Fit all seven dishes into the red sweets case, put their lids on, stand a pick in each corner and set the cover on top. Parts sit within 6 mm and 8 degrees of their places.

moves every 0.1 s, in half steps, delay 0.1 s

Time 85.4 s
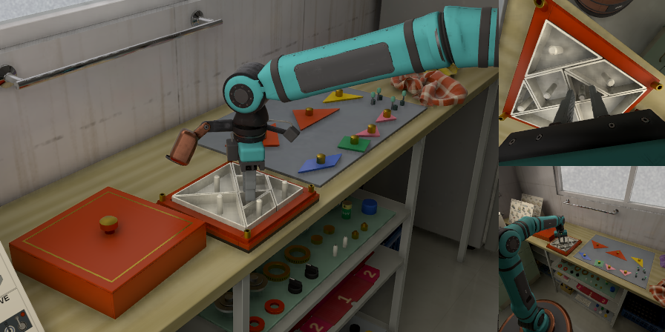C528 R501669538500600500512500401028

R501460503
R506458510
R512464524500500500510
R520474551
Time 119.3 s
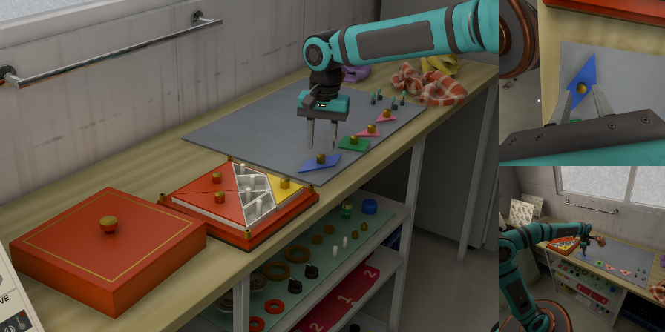C528 R543667587500600500404500528038

hold
hold
R501500498
hold
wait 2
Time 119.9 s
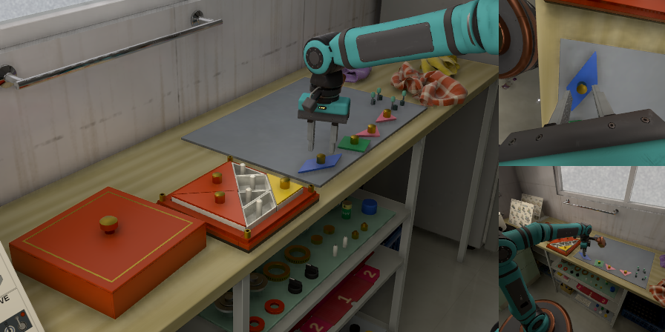C528 R544668587500600500404500528038

hold
R501506498
R501516498
R501526498
R501528498
R501524498
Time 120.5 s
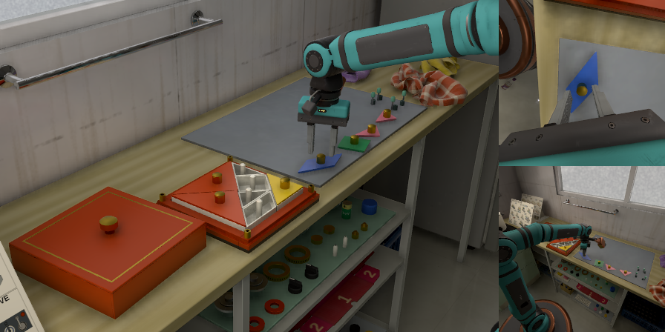C528 R544671587500600500404500528038

R501518498
R501512498
R501506498500500500462
hold
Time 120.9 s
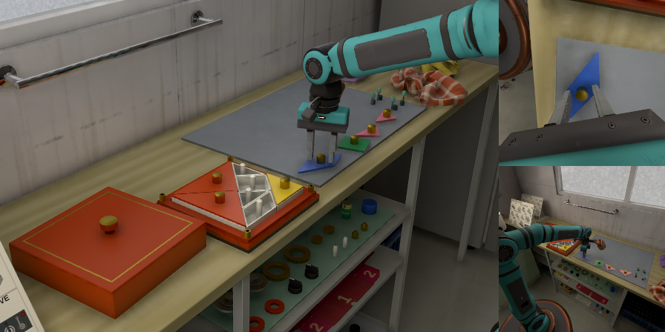C528 R544674587500600500404500528038

hold
hold
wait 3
R501490498
R501480498
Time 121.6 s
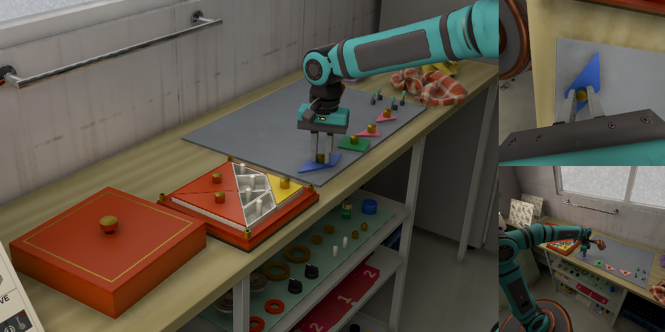C528 R544674587500600500404500528020

R498464495500498500500
R492448485500496500500
R480436465500490500500
R465428441500486500500
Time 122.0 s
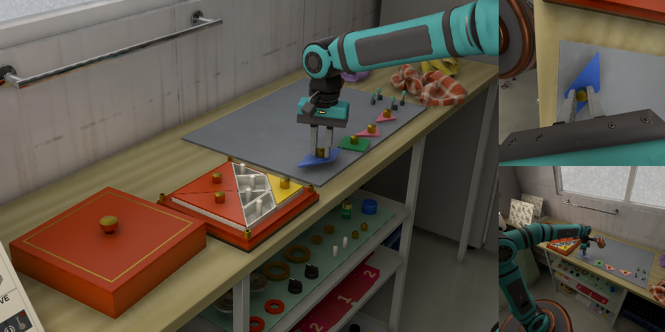C528 R542668585500600500403500526020

R449430417500480500500
R437438397500474500500
R429454386499472502500
R427468380499470502500
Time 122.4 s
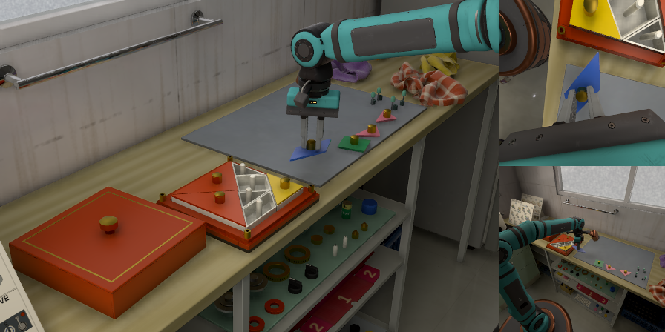C528 R533658571501600500401500513020

R426482378499470502500
R426492378499470502500
R426496378497470501500
R426498378497470501500
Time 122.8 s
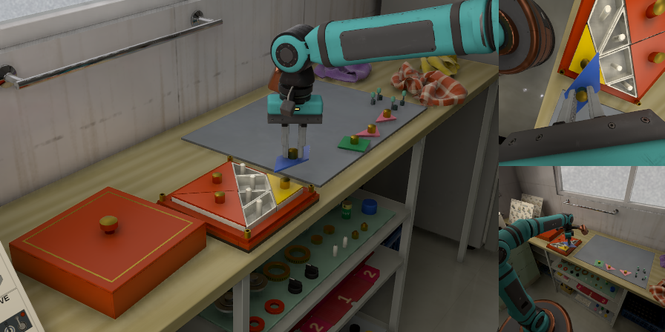C528 R522656551500600501400500497020

R427500380497470501500
R429504386499472502500
R440510403499476502500
R452514423499482502500
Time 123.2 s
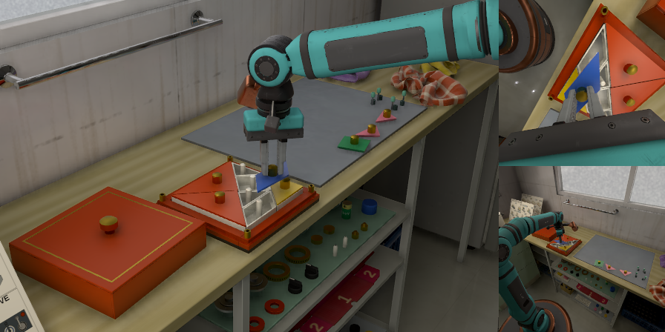C528 R510657533500600500402500481020

R471520448499488502500
R484522471
R494520486
R500516496500498500500
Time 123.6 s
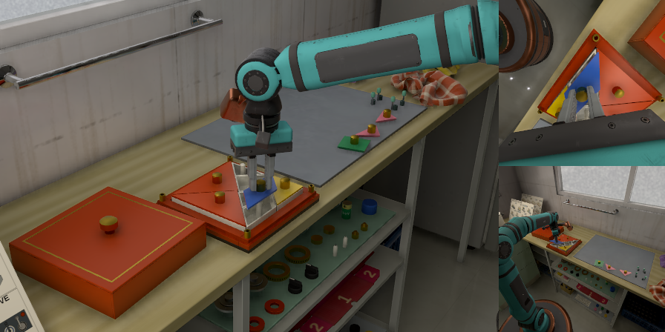C528 R506660526500600500403500476020

R501510498
R502506501
hold
hold
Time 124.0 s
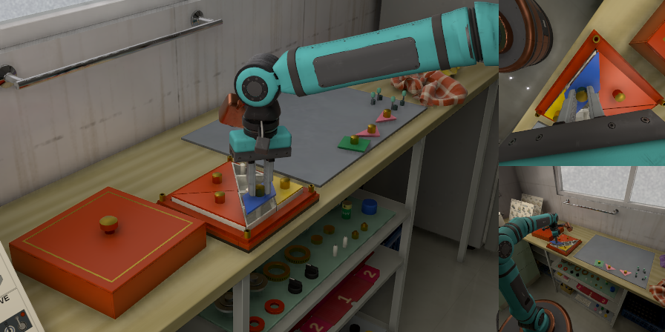C528 R506662526500600500403500475020

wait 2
R503500499
R503504499500502500500
R503512499
R502520501
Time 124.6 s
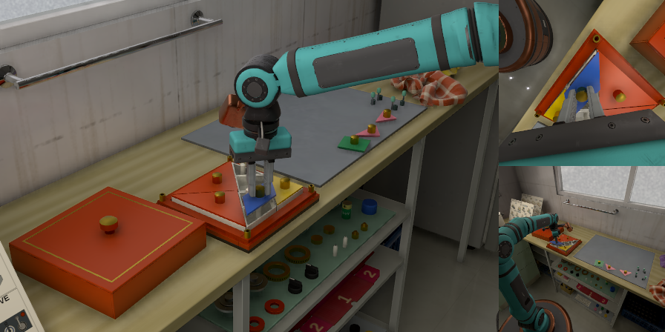C528 R506663526500600500403500476020

R502524501
R502524501
R503520499
R503516499
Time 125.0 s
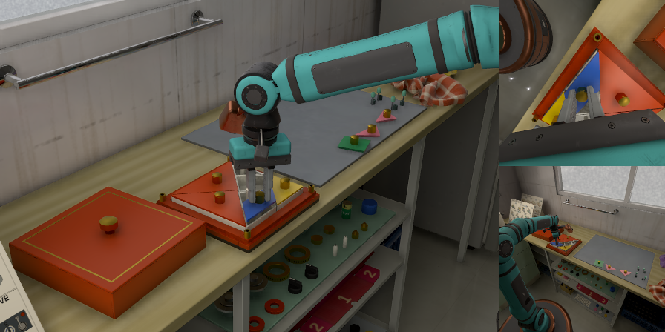C528 R506667527500600500403500476020

R503510499
hold
hold
R502500501500500500518
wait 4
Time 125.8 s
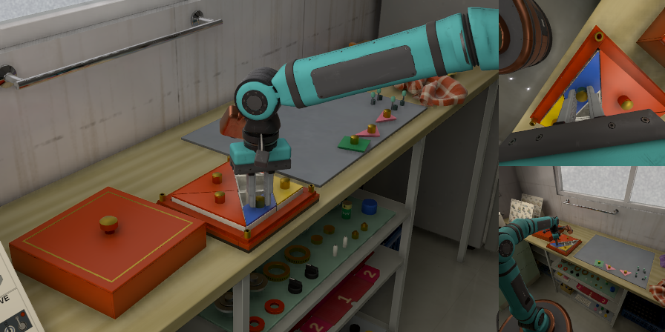C528 R506668526500600500403500476020

hold
hold
R503498499
hold
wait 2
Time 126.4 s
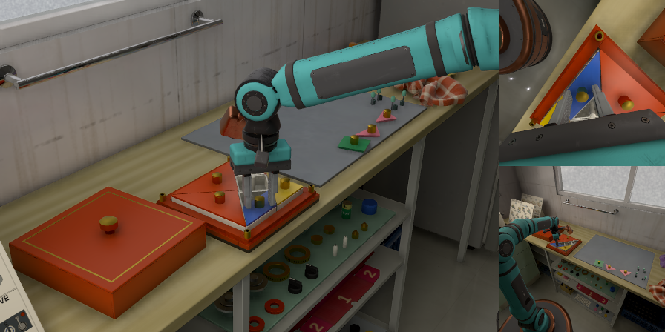C528 R506669526500600500403500476038

hold
R502490501
R502480501
R503466499
R504458502
R509456509
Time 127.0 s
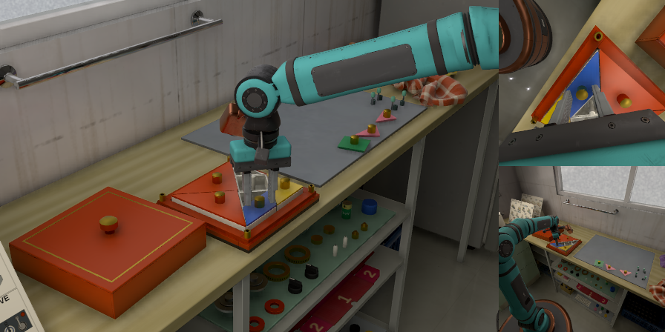C528 R506666527500600500403500476038

R516460522
R535472545
R552482568
R569492593
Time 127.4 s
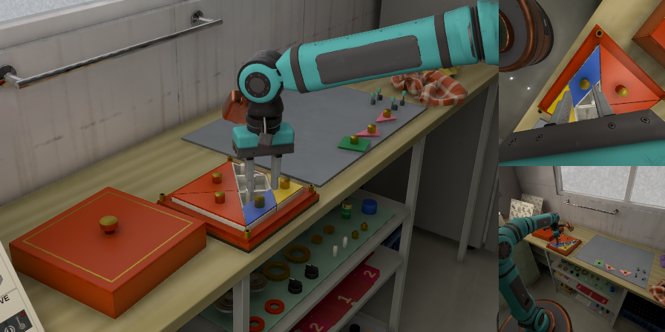C528 R509660531500600500403500476038

R579496607500502500500
R584496614
R587496618
R589498619
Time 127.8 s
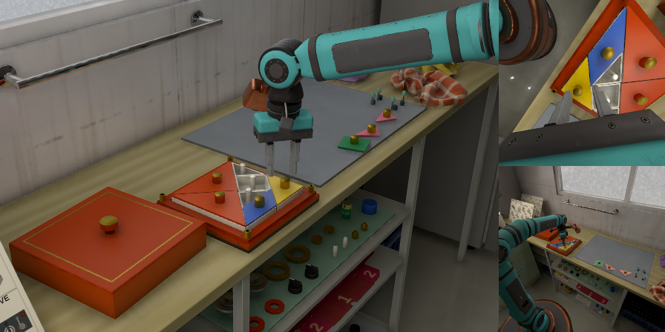C528 R520660546500600499403500477038

R588498621
R588498621
R588498621503502499500
R589498619
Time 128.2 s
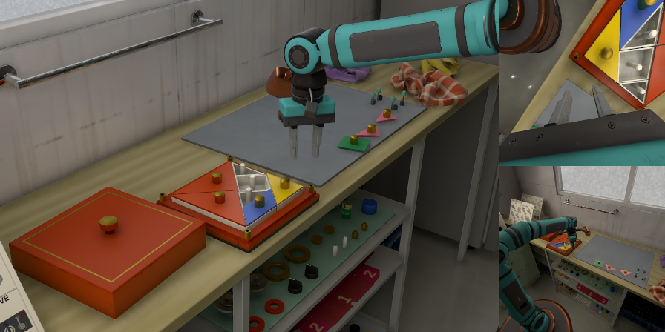C528 R535659567500600499403499477038

R589498619
R589500619501502498500
R588502621
R588506621
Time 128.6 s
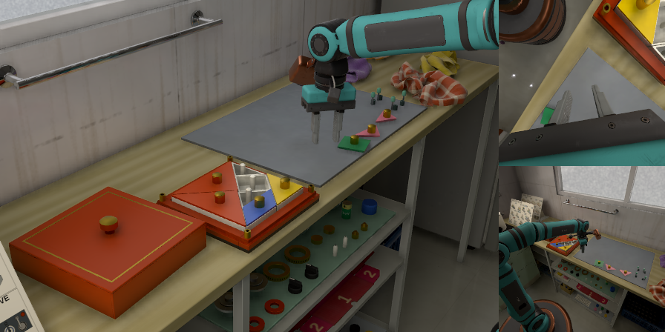C528 R548659587500600499402500478038

R587512618
R582520611
R572528599
R554530574
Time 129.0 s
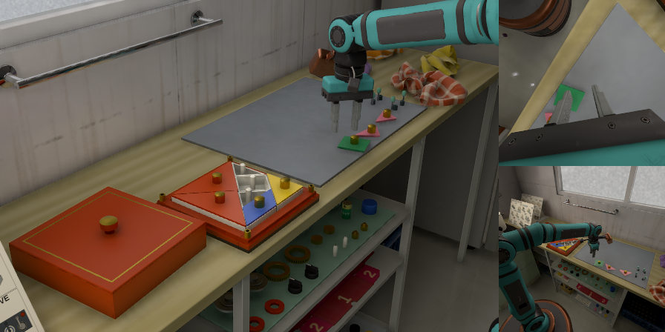C528 R561662605500600499402500479038

R537530549
R521524525
R511518510502502501500
R503510504
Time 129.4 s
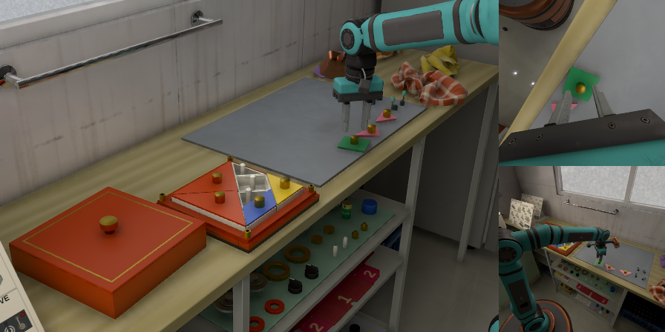C528 R567667614500600499402500479038

R500506500
hold
hold
hold
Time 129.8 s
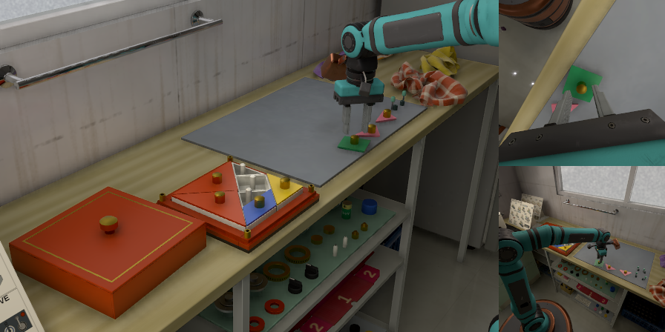C528 R567668614500600500402500480038

hold
R501502498
R501510498
R501520498
R501528498
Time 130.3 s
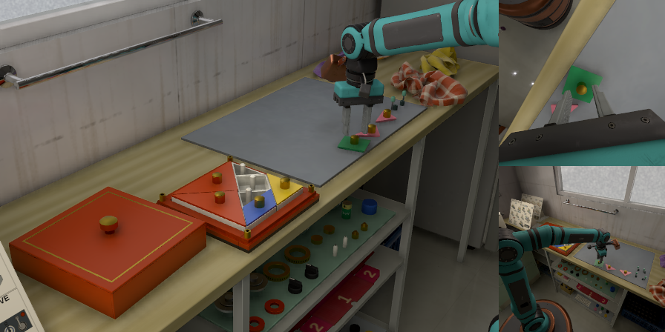C528 R567670614500600500402500480038

R501528498
R502522496
R502514496
R499508497500500500462
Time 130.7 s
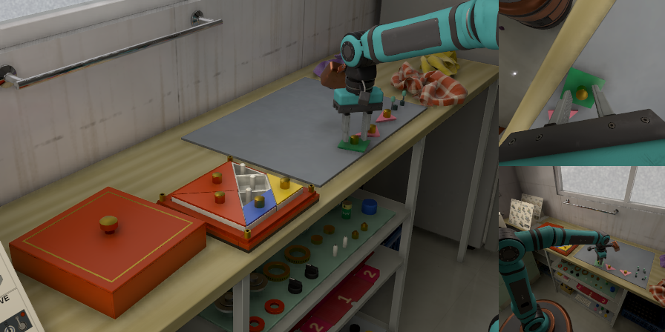C528 R567674614500600500402500480038

hold
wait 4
R501498498
R501490498
R499480497
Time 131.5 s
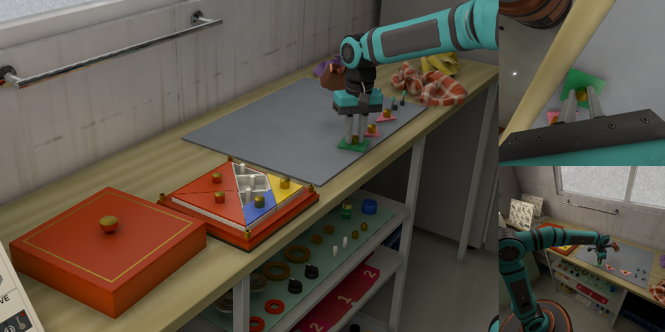C528 R567675614500600500402500480020

R497462494500498500500
R489446487500496500500
R475434471500492500500
R454430453500490500500
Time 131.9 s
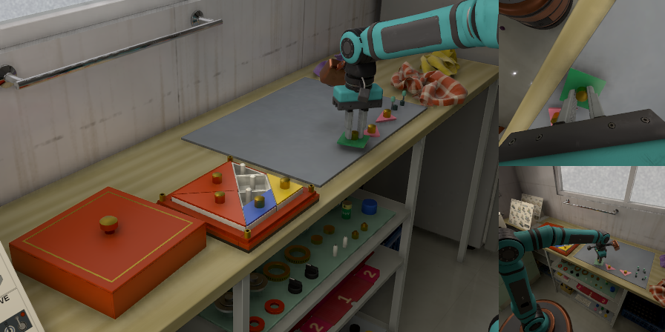C528 R566669613500600499402500478020

R433430433500484500500
R418438421500482500500
R409454411500478500500
R405470410500478500500
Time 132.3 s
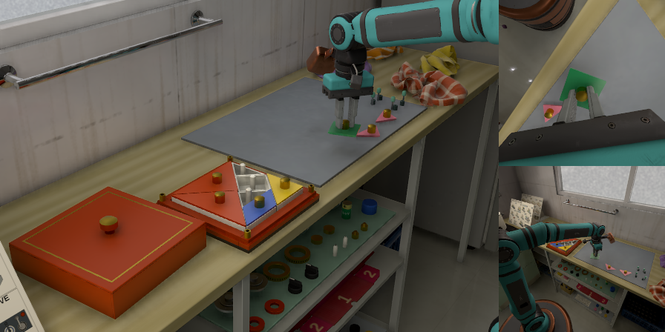C528 R556659603500600500405500470020

R403482406499478502500
R403490406499478502500
R403494406499478502500
R403498406499476502500
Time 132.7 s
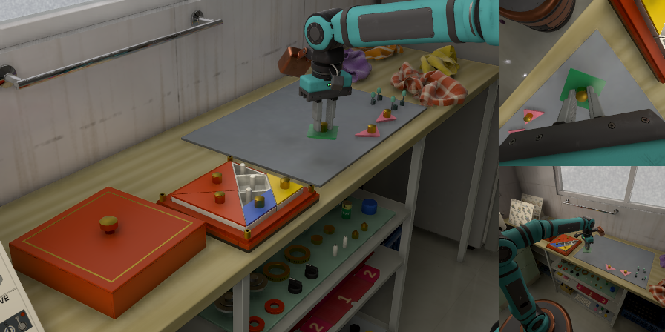C528 R541656588500600500409500459020

R403498406499476502500
R403498406499478502500
R403498406499478502500
R403500406499478502500
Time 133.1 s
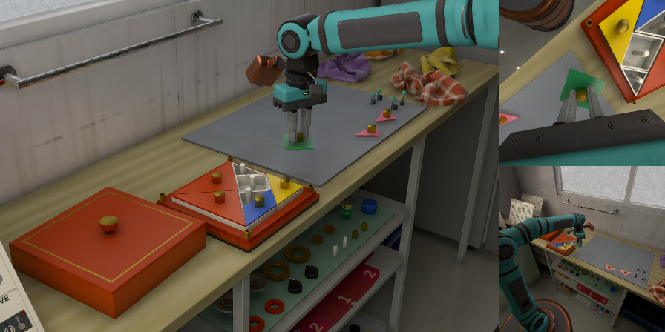C528 R525656573500600500415500447020

R403502409499478502500
R408502413499478502500
R422508425500482500500
R439516441500486500500
